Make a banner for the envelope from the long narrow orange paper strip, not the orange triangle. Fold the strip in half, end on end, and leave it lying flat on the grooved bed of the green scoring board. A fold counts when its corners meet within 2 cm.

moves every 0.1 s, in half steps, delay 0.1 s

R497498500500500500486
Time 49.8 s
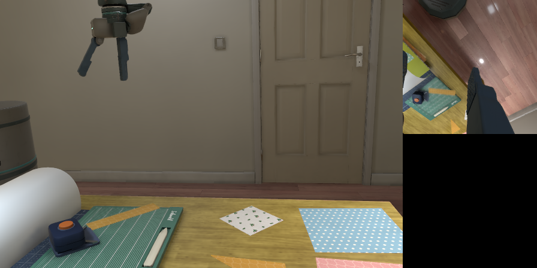C512 R450510490500600500590500543090e369400514

R500498489
R508500470501498499500
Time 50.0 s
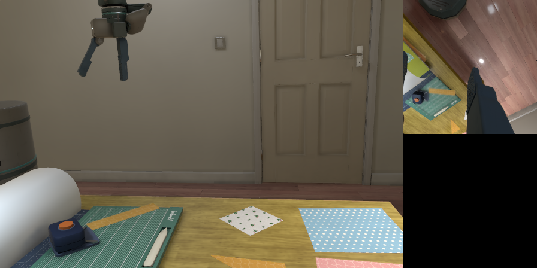C512 R450510490500600500590500543090e369400514

R517504448
R524510430502496496500
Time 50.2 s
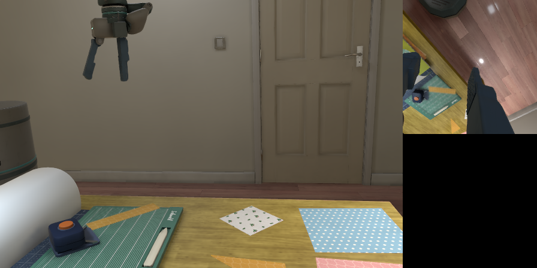C512 R451510486500600501590499544076e370401513

R527514416502496496500
R529516409502496496500
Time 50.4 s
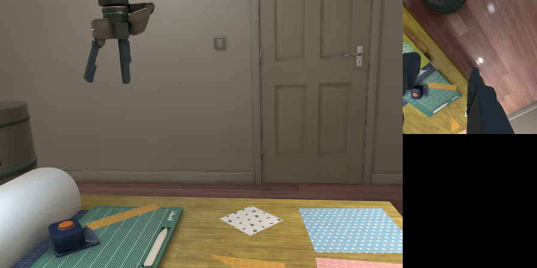C512 R454512478501600501589498545076e373404509

R530520407502494496500
R530524407502494496500
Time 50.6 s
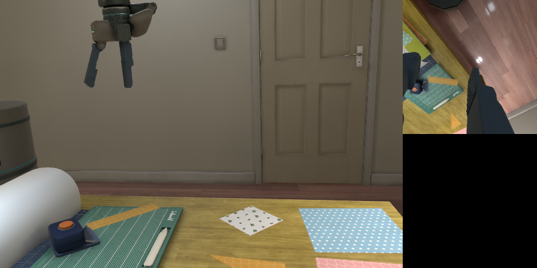C512 R457514468502600502589497546076e376408504

R530530410502496496500
R530534410502496496500
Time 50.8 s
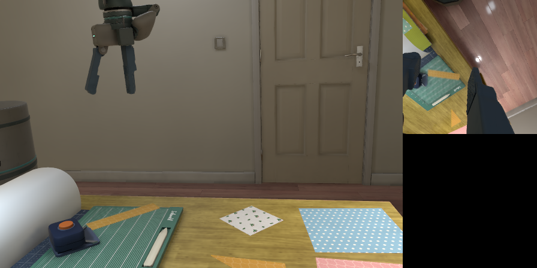C512 R460517458503600503587495548076e380413498

R529542414500494494500
R527548416500494494500
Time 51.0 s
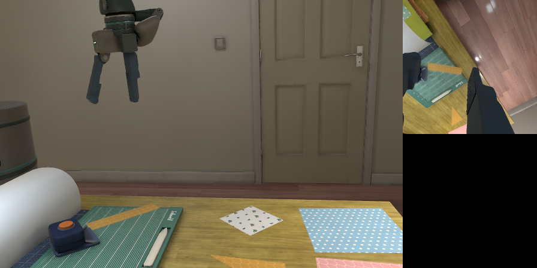C512 R464521448504600504587494550076e383420492

R526556423
R523564428502496496500
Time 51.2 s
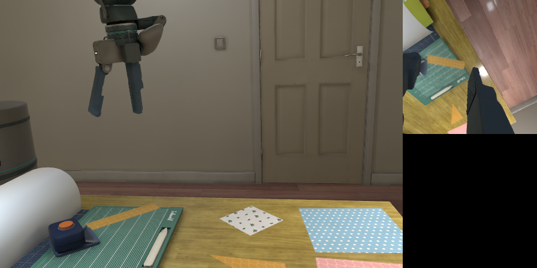C512 R467526439506600505585493551076e386428486

R521574438502494496500
R517582448500494494500
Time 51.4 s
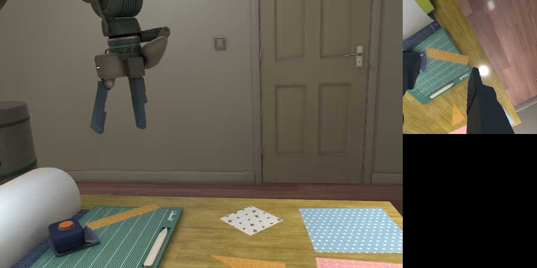C512 R469534432506600506584491553076e389437481

R512584463500496494500
R506578477
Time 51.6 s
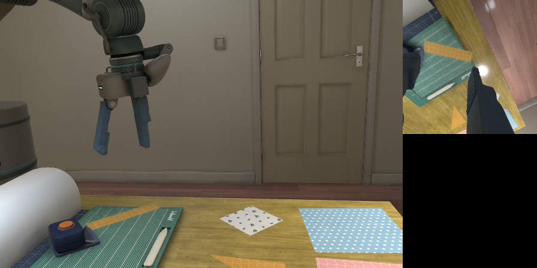C512 R471543427508599507583490555076e392447476

R503566489500498497500
R502554496500496497500
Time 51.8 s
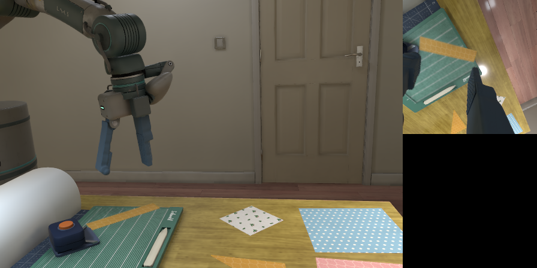C512 R472551425508599507583489555076e393454473

R499534499
hold
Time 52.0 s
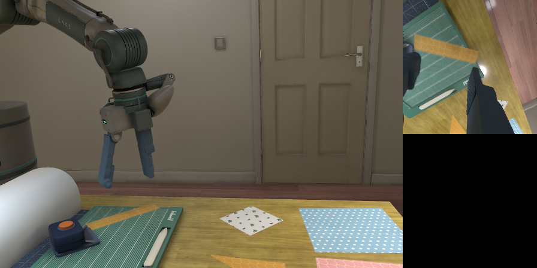C512 R472557424509599508582488556076e394459472

hold
hold
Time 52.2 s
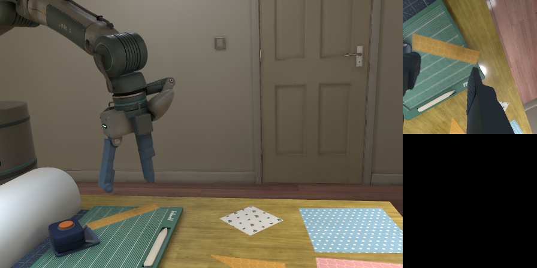C512 R472558424509599508582488556076e394460472

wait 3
R494494503
hold
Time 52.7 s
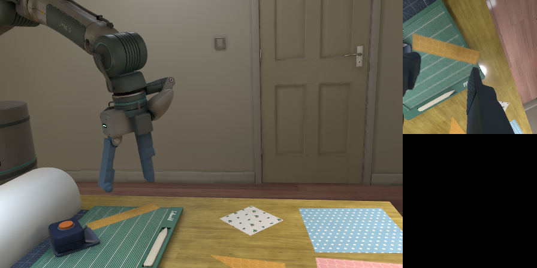C512 R472558424509599508582488556076e394460472

hold
hold
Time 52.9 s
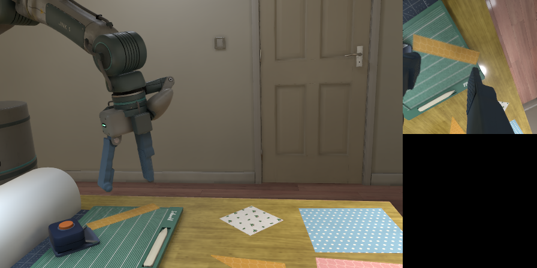C512 R472557424509599507582488556076e394459472

R490526513501500499500
R485554522
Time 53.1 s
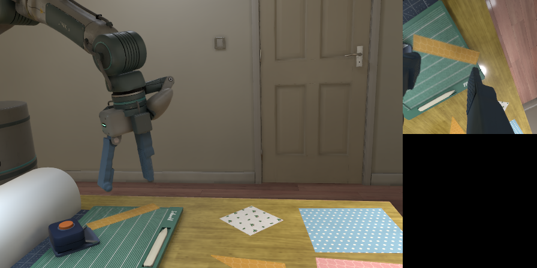C512 R472557424509599507582488556076e394459472

R485568522502498496500
R493562513
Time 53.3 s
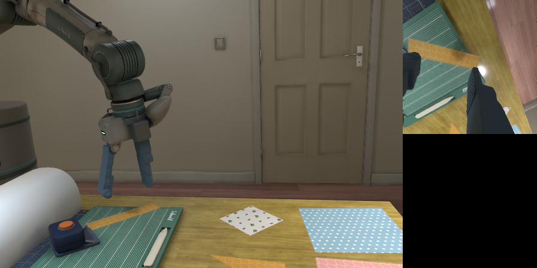C512 R470563426510599508582487556076e394459472

R493546504
R494530503
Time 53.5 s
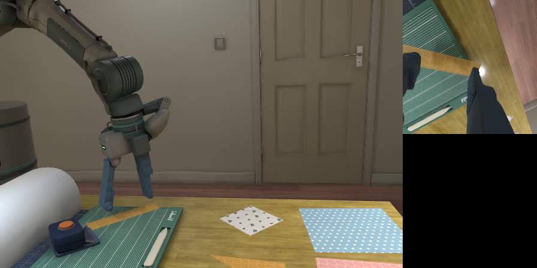C512 R470570428511599509581486557076e394461472

R496516501
R497512503
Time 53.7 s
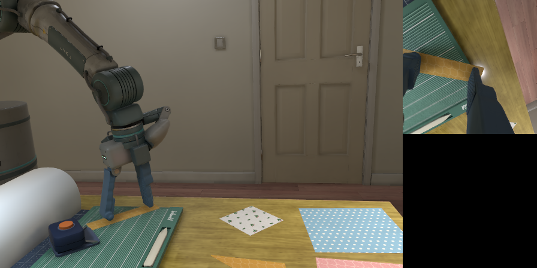C512 R470574428511599509581486557076e395464472

R497514503
R499516501
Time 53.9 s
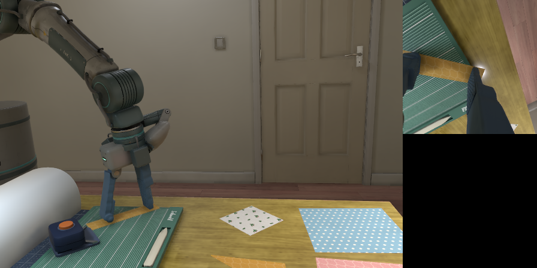C512 R470575428511599508581487557077e395464472

hold
R497516503
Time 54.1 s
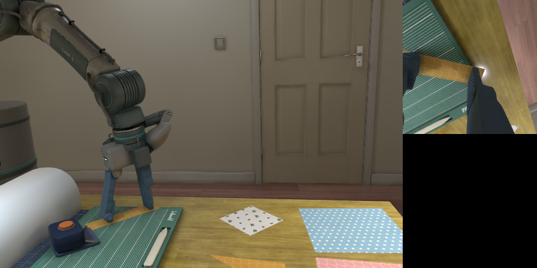C512 R470575428510599507581488557077e395465472

hold
hold
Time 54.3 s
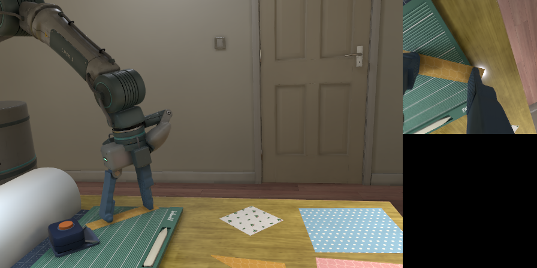C512 R470575428510599507581488557077e395466472

hold
R497514503503500497500
R497514503503500497496
hold
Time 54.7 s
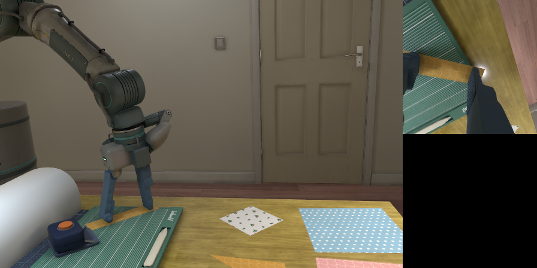C512 R469575428510599507581488557077e395466472

R498514504501500499493
R500514506501500499500
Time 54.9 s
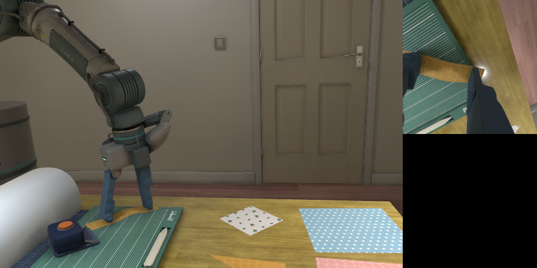C512 R469575427509599507582488557076e395466472

R500514506501498499494
hold
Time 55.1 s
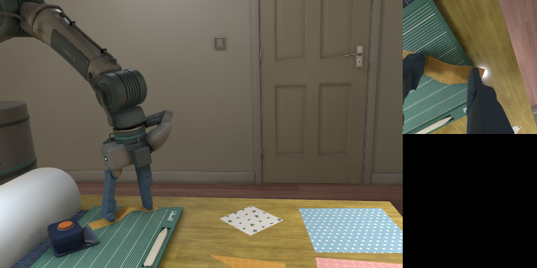C512 R469575427508599506582490557071e396466472

R500514506501500499500
hold
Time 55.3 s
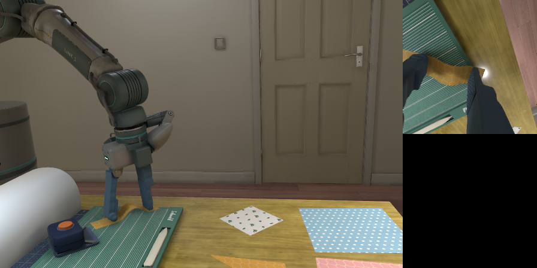C512 R469575427508600506581490557067e396467472

hold
hold
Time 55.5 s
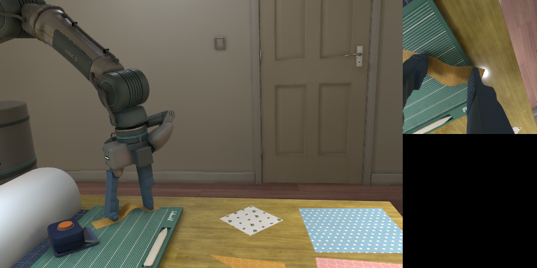C512 R470575427507600506582491557067e396467473

R497510506501500499495
R497506506500500500491
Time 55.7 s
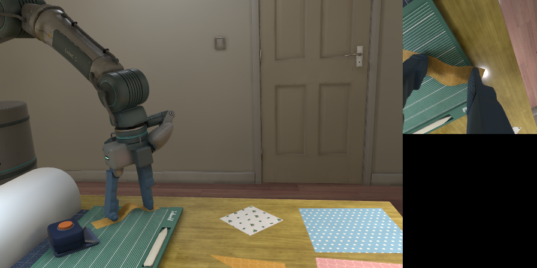C512 R470575427507600506582491557067e396467472

R497500506499500501500
R497496506499500501493
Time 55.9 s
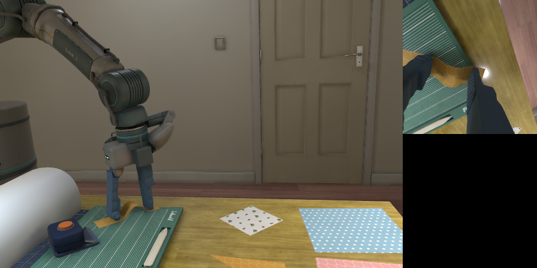C512 R470575427506600505582492557059e396467473

hold
R496494501501500499496
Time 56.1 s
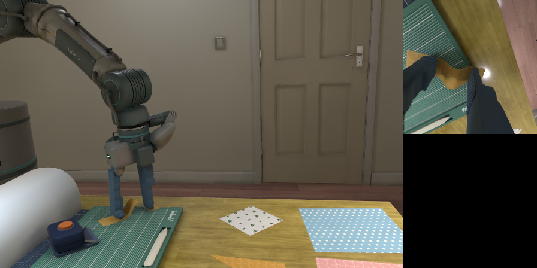C512 R470575428505600504582493557055e397466473

R497492500
R499492501500500500496
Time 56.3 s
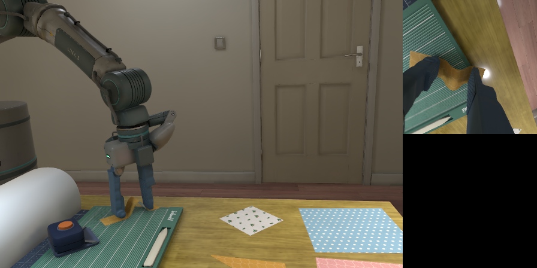C512 R470575428506600505582493557051e396466473

R499492501
R497492503500500500497
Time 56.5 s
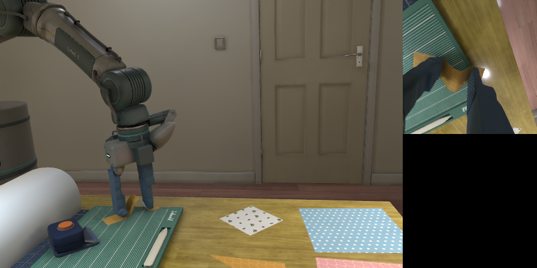C512 R470574428505600505582493557047e396466473

R496492501
R496492501501500499496
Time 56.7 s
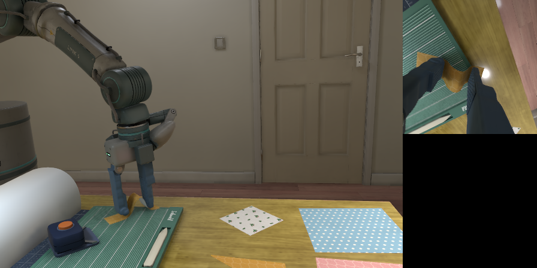C512 R470574428505600505582493557044e396465473

R499492501502500496500
R499490501503500494496
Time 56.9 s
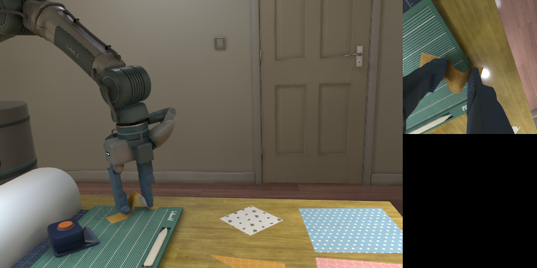C512 R470573428506600505582492557040e396465473

R499490501503500494500
R497490500504500493496
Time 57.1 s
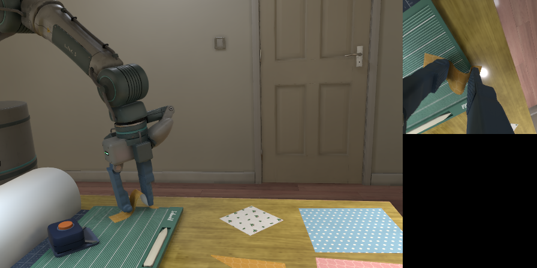C512 R470572428508599506582490557036e396464473

R497490503504500493500
R496490501506500494495
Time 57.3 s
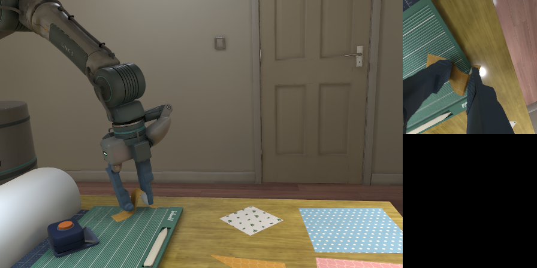C512 R470572428511599508581487557032e395463472

R497490503
R497488500501500499496
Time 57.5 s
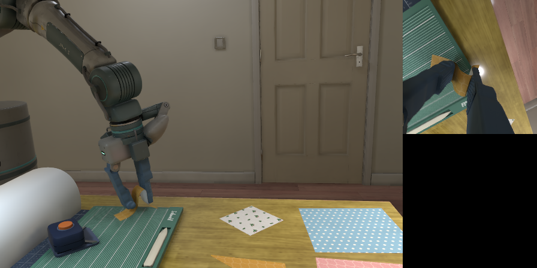C512 R470571428512599510581484556027e394462472

R499486501
R497488500500500500495
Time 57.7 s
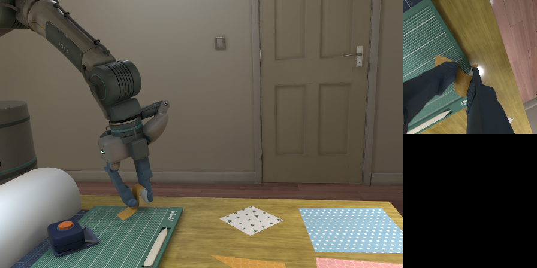C512 R470570428512599510581484556023e394461472

R496490501501500499500
R496492501502500496495
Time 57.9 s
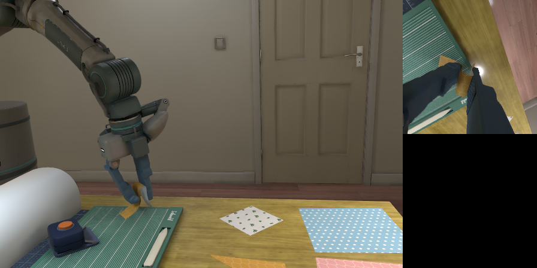C512 R470569428512599510581484556019e394461472

R497492500502500496500
R497492500503500494495
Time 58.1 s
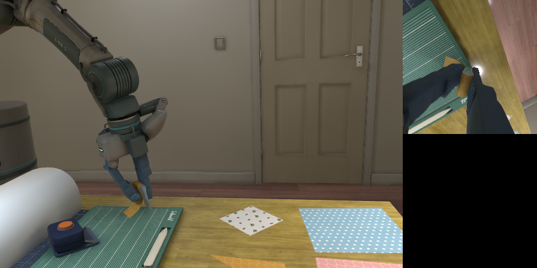C512 R470569428514598511581482556014e393460471

R499492501507500490500
R497490500510500485500
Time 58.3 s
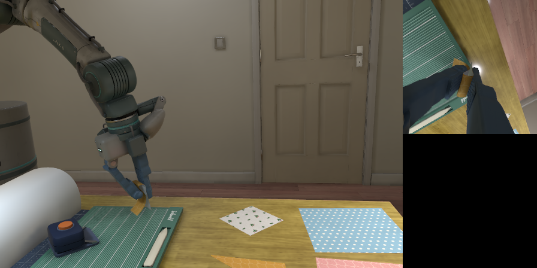C512 R470568428516598512581480556007e393459471

R496486498512500483500
R493480498509500486500
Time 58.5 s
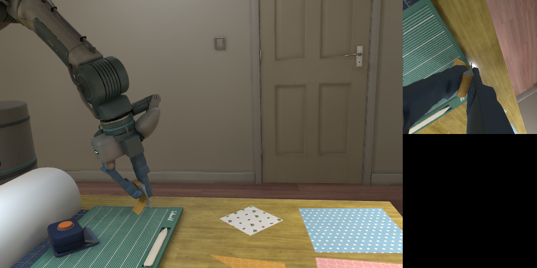C512 R470567428522596516579473555007e391458470

R493474498509500489500
R493470498507500490500
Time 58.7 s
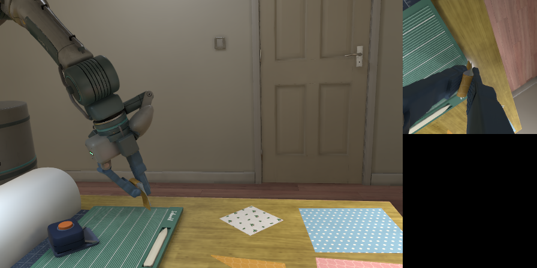C512 R469566427526595519578468554007e390456468

R492480497504500493500
hold
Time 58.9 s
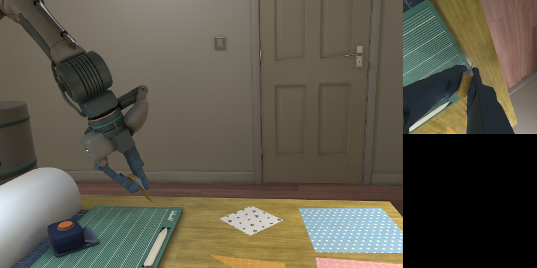C512 R469563427529593521577464553007e388454467

R499496501501500499500
hold
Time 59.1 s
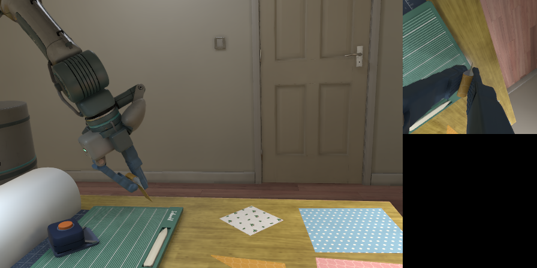C512 R468563427530593521576463553007e387453467

hold
R496500493507500490500
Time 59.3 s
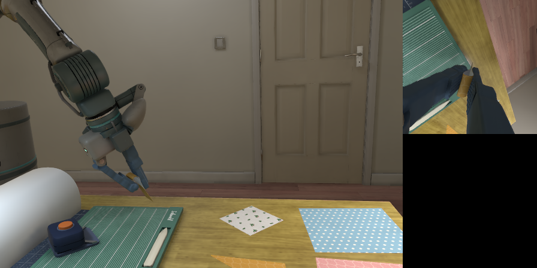C512 R469563427530593522576463553007e387453467

R495506483516500479500
R489514469519500474500
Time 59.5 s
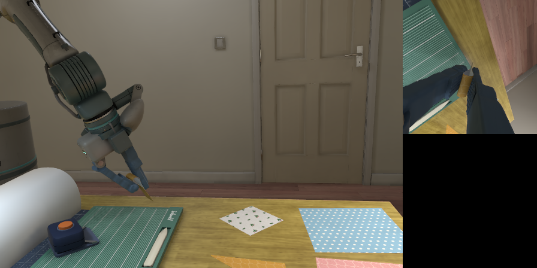C512 R469563426534591525575458552007e387454466

R488520464516500476500
R487524466510500485500
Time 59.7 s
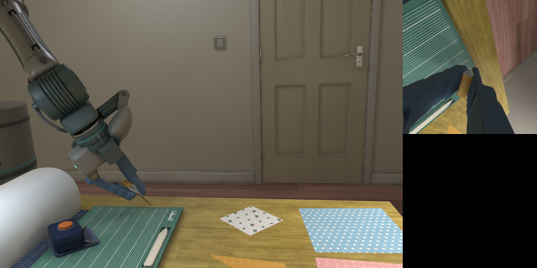C512 R468565422542585531570448549007e384458461

R484526471
R482522478496500504500
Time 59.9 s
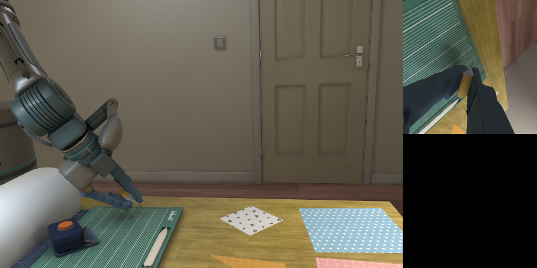C512 R466568419546582533568443547007e382463458

R482516484490500513505
R487508490484500521500
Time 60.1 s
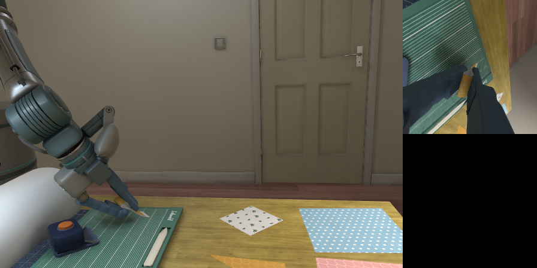C512 R465571416544584532569446548007e381466456

R490504496480500528514
R494498500477500531500
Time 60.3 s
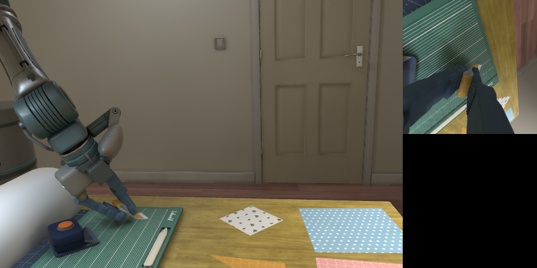C512 R464572415536589527573455551013e382466457

R499498501475500532515
R497496500477500531500
